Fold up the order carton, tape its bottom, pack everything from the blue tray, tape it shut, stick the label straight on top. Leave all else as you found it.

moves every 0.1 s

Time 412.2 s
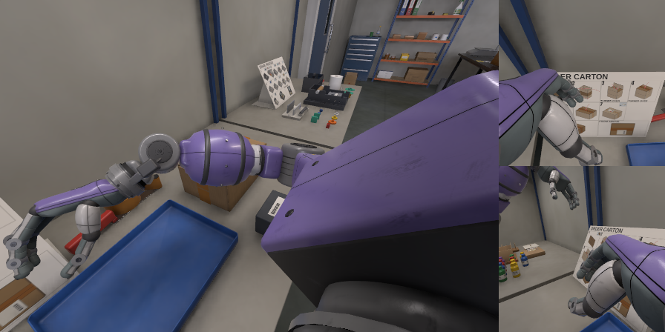C536 R431569284483562424408461488037t515522624i521572625m504576625r488577622e528565339 L369530244533586539594475475079t515500624i521406625m504406625r488406622e403534171 E440537

R541507490484502513500e556515487
R539510499488505512500e556509485
R535512508492508509500t500499500e553506482
R533514513494510508500e551508476
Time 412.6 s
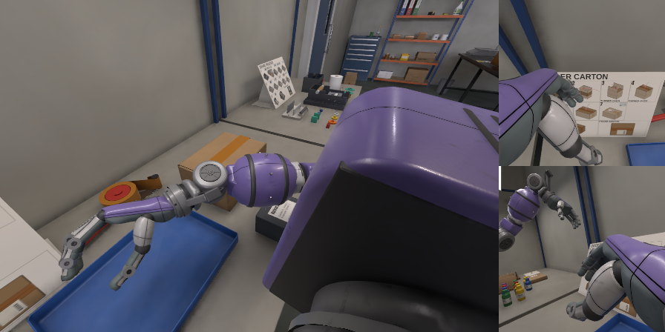C536 R446573285467546418416446504044t515517624i521576625m504576625r488577622e552569333 L369530244533586539594475475079t515500624i521406625m504406625r488406622e403534171 E440537

R532514515495511508500e549512468
R534516518495512507500e549522455
R536517520496513507500e544530440
R540519521497515508500e541528430
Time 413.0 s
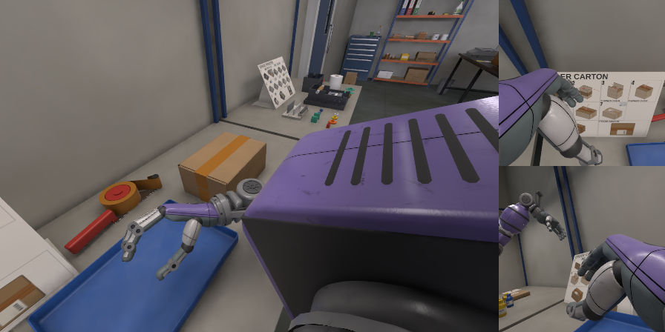C536 R460579293447536423425438522044t515517624i521576625m504576625r488577622e572578314 L369530244533586539594475475079t515500624i521406625m504406625r488406622e403534171 E440537

R548518520497517509500
R556517520497520508500
R557517521500520506500e523506413
R557520522504519502500
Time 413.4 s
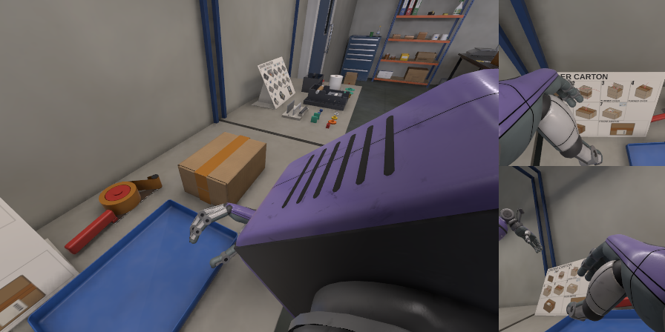C536 R482586302424529442441431543044t515517624i521576625m504576625r488577622e586583278 L369530244533586539594475475079t515500624i521406625m504406625r488406622e402534171 E440537

R556520521507519498500
R557519520510519496500
R559519520511519495500e506485456
R558518520511518495500e502487464
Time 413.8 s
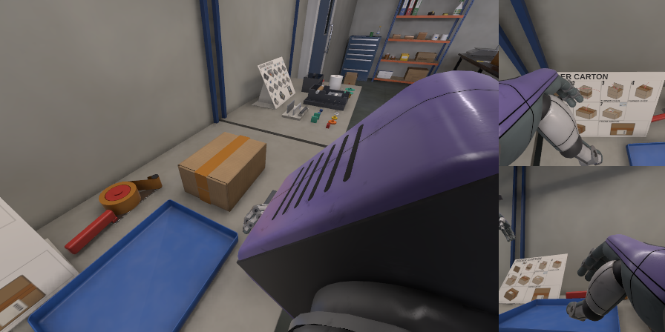C536 R506594312413540470450428548044t515517624i521576625m504576625r488577622e590578255 L369530244533586539594475475079t515500624i521406625m504406625r488406622e403534171 E440537

R557518520511518495500e498492469
R556518520512518494500e495496473
R554517518513518492500e494497478
R548513516514516490500e495497482
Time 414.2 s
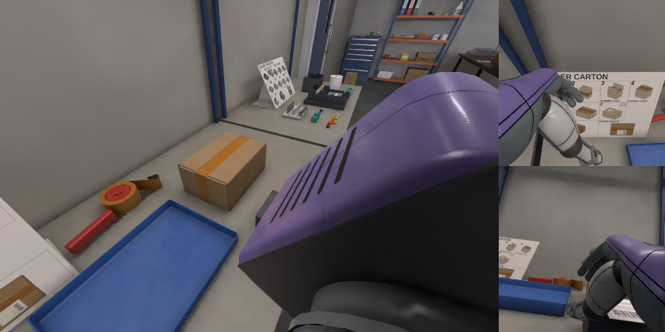C536 R529601321414551501455424546044t515517624i521576625m504576625r488577622e589575244 L369530244533586539594475475079t515500624i521406625m504406625r488406622e403534171 E440537

R543510513516514487500e495497484
R539508512518513485500e497495486
R536506511519513484500e504486488
R532506510517511485500e508482491
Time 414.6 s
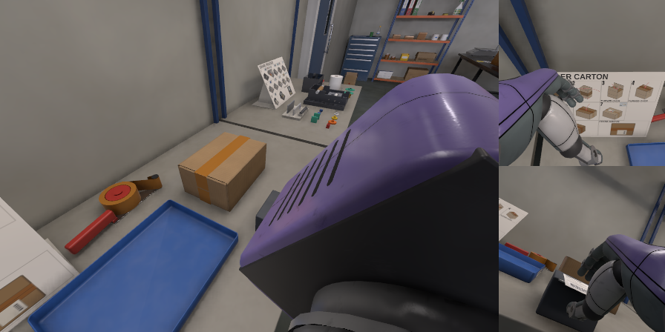C536 R547605327430564532446424535044t515517624i521576625m504576625r488577622e588572238 L369530244533586539594475475079t515500624i521406625m504406625r488406622e403534171 E440537

R518503506510506491500e505489495
R505501502e501496498
hold
hold
